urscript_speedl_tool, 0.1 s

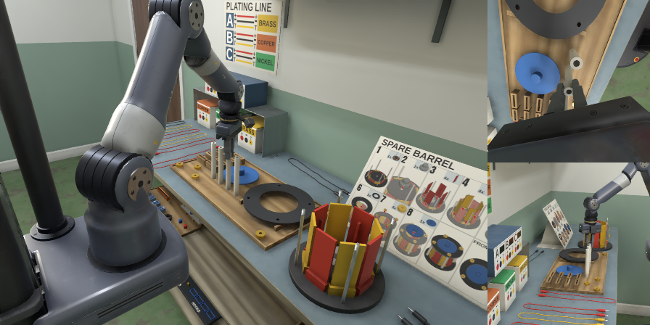R -34 454 967, 0 100 0, -38 0 -92, 16. Base. Camera 605, 2 45 89, 100 -4 0

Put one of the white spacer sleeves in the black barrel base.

speedl(in_tool([-0.001, -0.001, -0.099, 0.00, 0.00, 0.00]), a=5)
rq_move(254)
set_base([0.000, 0.000, 0.00])
